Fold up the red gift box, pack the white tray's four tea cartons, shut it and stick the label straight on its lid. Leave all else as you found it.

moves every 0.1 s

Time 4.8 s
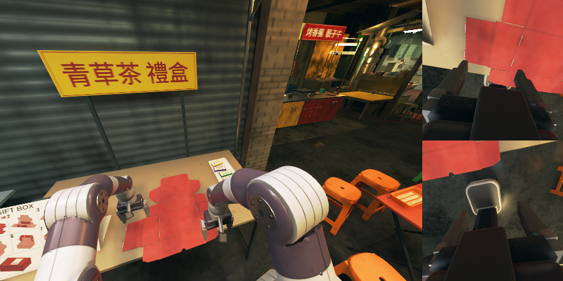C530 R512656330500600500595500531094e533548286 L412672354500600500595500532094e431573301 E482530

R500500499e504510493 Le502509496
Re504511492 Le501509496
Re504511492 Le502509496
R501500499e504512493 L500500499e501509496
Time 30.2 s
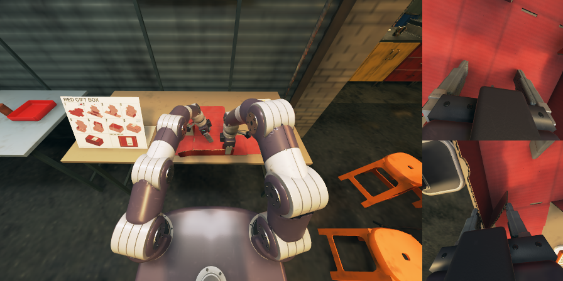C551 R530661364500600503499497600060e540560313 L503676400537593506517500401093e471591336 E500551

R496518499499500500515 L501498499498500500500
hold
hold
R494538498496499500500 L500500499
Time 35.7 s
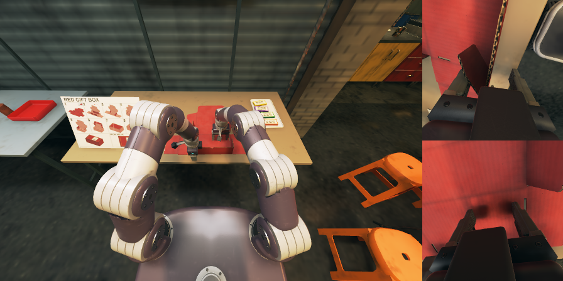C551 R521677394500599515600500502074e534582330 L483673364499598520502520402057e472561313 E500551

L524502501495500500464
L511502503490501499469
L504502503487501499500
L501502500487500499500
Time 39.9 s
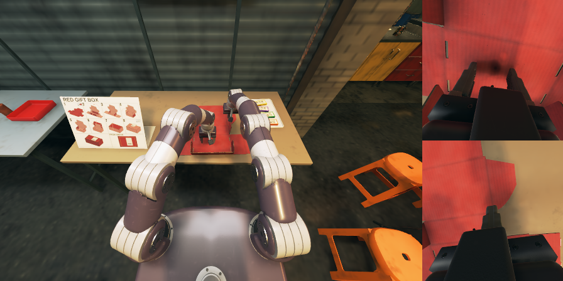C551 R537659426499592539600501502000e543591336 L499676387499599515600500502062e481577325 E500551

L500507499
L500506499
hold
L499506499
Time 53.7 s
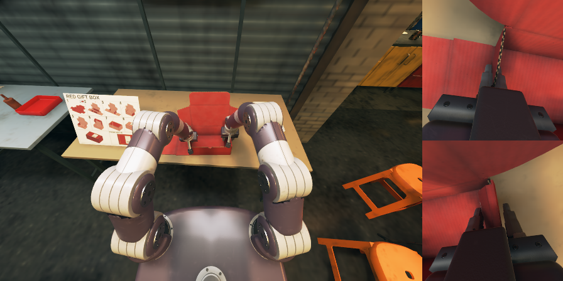C551 R532673390500595532600500499041e540569323 L474675389499588548600500501006e467571316 E500551

R501500499
R501499499500500500497
R504498499
R507497500500500500487
R507495500
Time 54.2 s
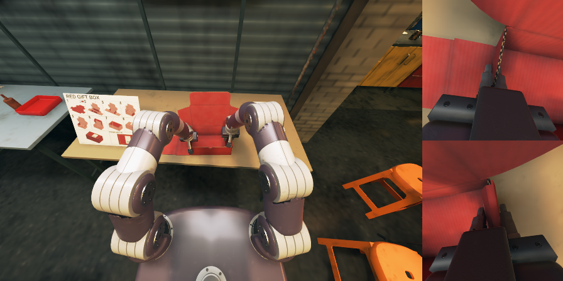C551 R533673390499595532600501499028e541569322 L474675389500588548600500501006e467571316 E500551

R508496500500500499490
R507497500500500498490 L498502500
R504500499
R503503499
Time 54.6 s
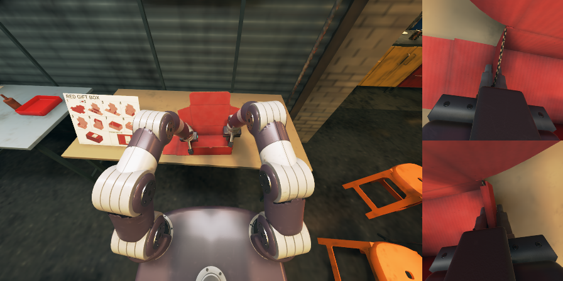C551 R535672390499595532600501499018e542568322 L474675389500588548600499501006e467571316 E500551

R503507499
R502509500
R502511499500500499491
R503511499500500499491
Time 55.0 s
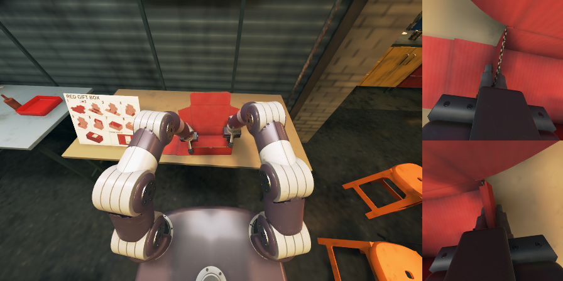C551 R535673391499594533600501500015e542569323 L474675389499588548600500501006e467571317 E500551

R502510499499501499493
R502508499499501499493
R502507499499500499493
R501511499
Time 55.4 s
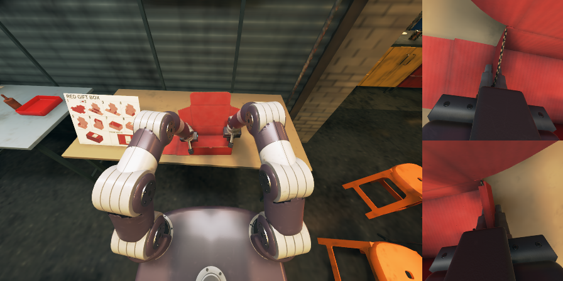C551 R536673390500594533600500500013e542569323 L474675389499588548600500501006e467571317 E500551

R501515499499501500500
R501520499
R501524499
R501525499
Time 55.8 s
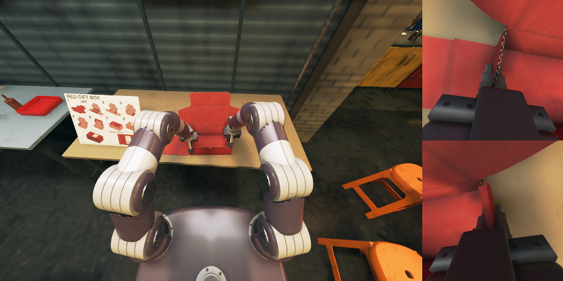C551 R535674391500594533600500500013e542570325 L474675390499588548600500501006e467572318 E500551

hold
hold
hold
R501516499
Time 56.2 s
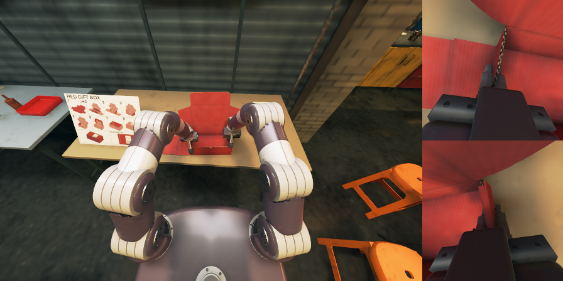C551 R535674391500594534600500500013e542570325 L474675390499588548600500501006e467572318 E500551

R501510499 L498502501500500500520
R501509499
hold
hold
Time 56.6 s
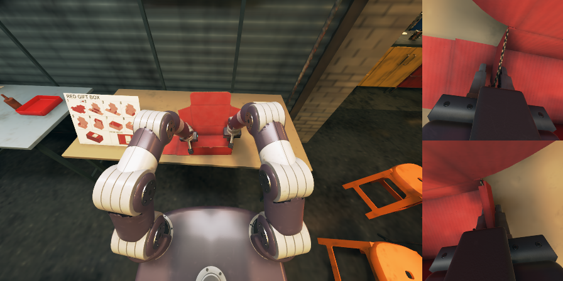C551 R536674391500594534600500500013e542569324 L474675389499588547600500501026e467571317 E500551

L500498499
L500484491
L500466483501501500504
L501457479
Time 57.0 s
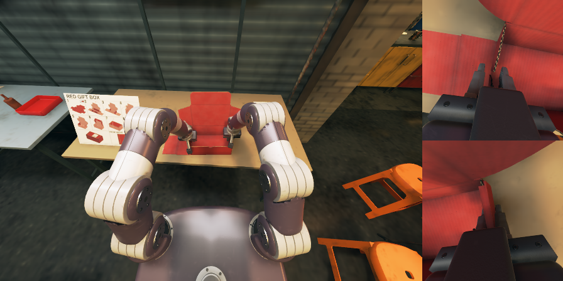C551 R536674391500594534600500499013e542570323 L474665384500588548600500501030e467565312 E500551

L498457481500500500492
L481466490495499500500
L463476499490500500488
L452491506487500500500
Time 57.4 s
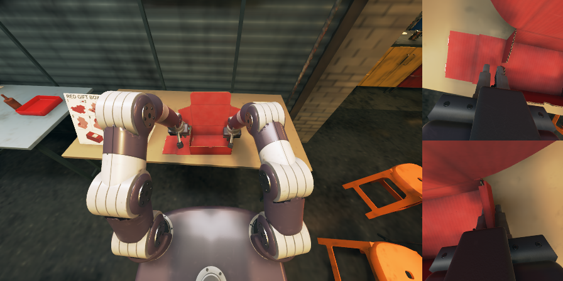C551 R536674391500594534600500499013e542570323 L463652380500592540600500501013e462551307 E500551

L446502510486500500494
L445509511486500500500
L444513510487500500495
L449522508490500501500
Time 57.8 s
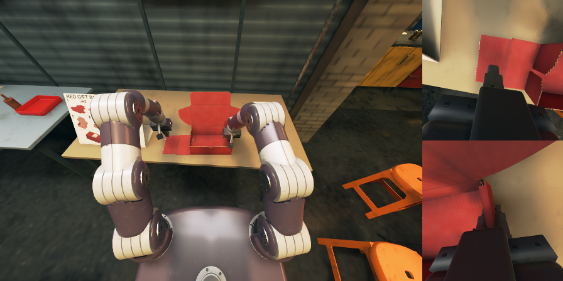C551 R536674391500594534600500499013e542570323 L439657384501598521600499501000e450558317 E500551

L455531506492500501500
L466535503
L478532501
L490519500
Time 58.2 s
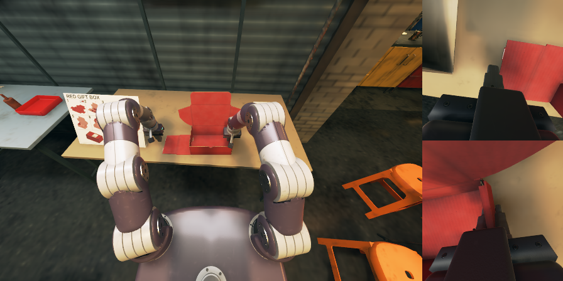C551 R536674391500594534600500499013e543569323 L426671385501599515600499500000e441569325 E500551

hold
hold
hold
R501507497498500503500 L501507502
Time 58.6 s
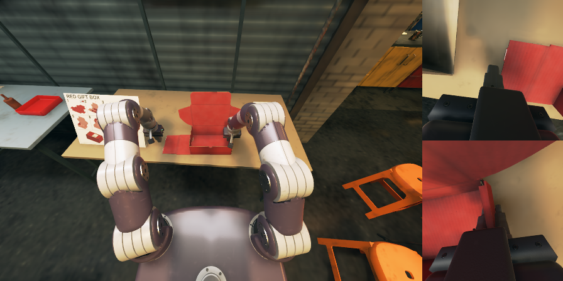C551 R536674391500594534600501499013e542570323 L426672386500599515600500501000e441570325 E500551

R501506497498500505500 L503513503
L504512502
R501506497498500501500 L504507500500501500500
L508504500
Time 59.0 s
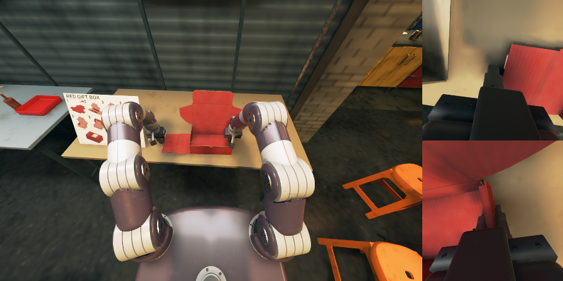C551 R536674390496594534600505499013e544569323 L427677386500599515600500500000e441573327 E500551

L511501500500500499500
L509497499500500495500
L506495499500500490500
R501507498498500499500 L506492500500500486500
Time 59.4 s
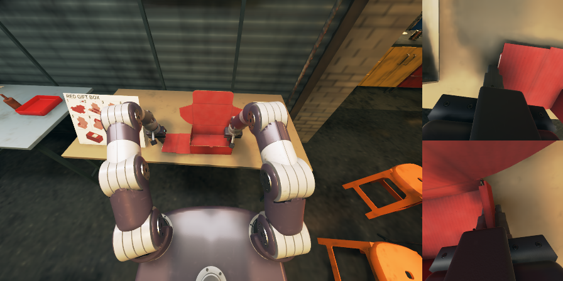C551 R536674390496594534600504499013e544569323 L431676386511598515599489500000e441573327 E500551

R500507498498500498500 L509488501501500484500
R500508498498500497500 L512481501502499484500
R500508497498500498500 L516473502503499483500
L522467503504499482500
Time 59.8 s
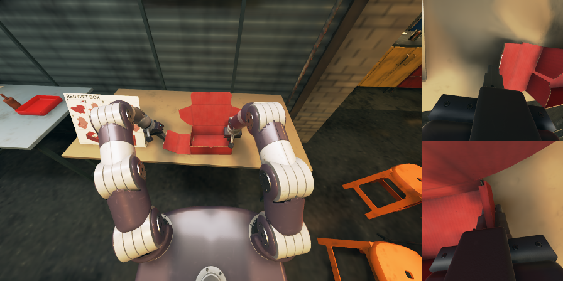C551 R536674391500594534600500499013e543569323 L436666387535592519594465500000e436572325 E500551

R499508497498500500500 L525465504505498482500
L529466504505497484500
L530470504505497487516
R500508497 L529477503503498490500
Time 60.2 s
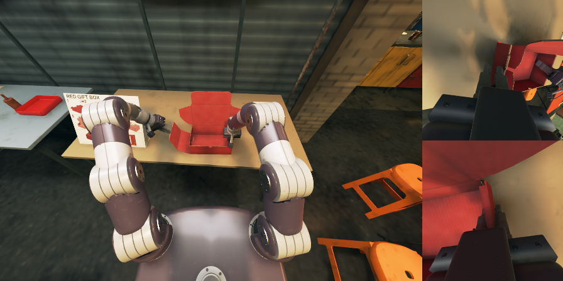C551 R536674391501594534600500498013e543570324 L448652389552581527584446500016e437566321 E500551

L528485503502498493532
L531492504503498496500
L536496504504498499528
L537503502
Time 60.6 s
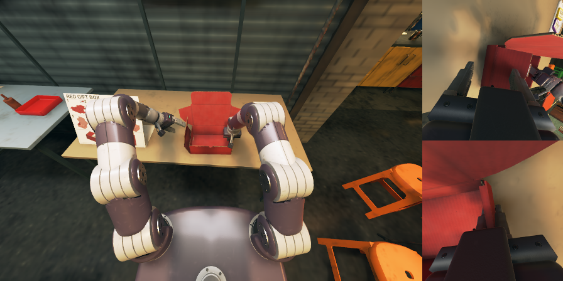C551 R536674391501594534600500498013e542570323 L462649391555577532581442500072e443563319 E500551

L535507501501499500515
L531512500
L528515499501500501492
L527517499500500506500
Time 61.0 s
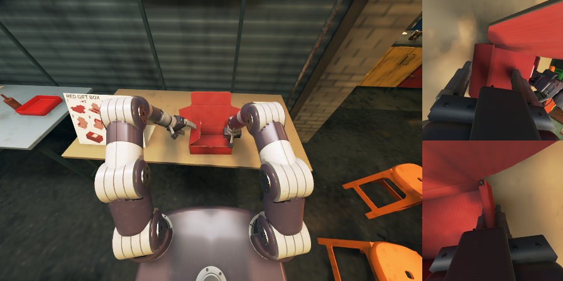C551 R536674391500594534600500499013e542570323 L475655391554578533582443500079e450563321 E500551

L524517499500500511493
L517514499500500517500
L508510499499500522494
L502507499500500524500
